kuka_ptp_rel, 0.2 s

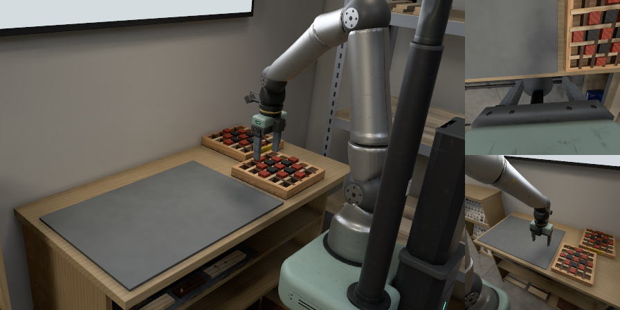R joints 11 8 -5 123 1 48 -17, 416 -101 987, 0 0 -100, 2 -100 0, 80. Torso joints 498. Camera -338 930 1530, 60 -69 -40, -74 -67 6

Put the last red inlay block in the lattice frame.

PTP_REL {A1 -1.48, A2 -0.95, A3 0.95, A4 0.45, A5 -0.27, A6 0.48, A7 2.60}
